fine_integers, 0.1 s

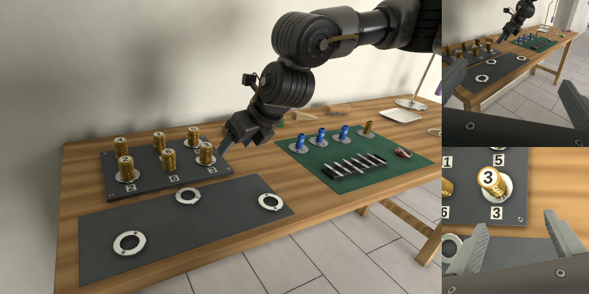R 501 -544 85, 45 -28 -85, -53 -85 0, 67. L 546 79 242, -17 -98 -7, -98 18 -12, 110. Camera 369 -23 394, 26 -82 -51, -94 -34 6
50060,-54412,8483,27697,-7961,7993,6672,54637,7935,24157,10612,-14192,11358,11000

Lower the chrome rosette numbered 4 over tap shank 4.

45477,-51776,6996,27606,-8324,7755,6672,54632,7932,24184,10618,-14193,11363,11000
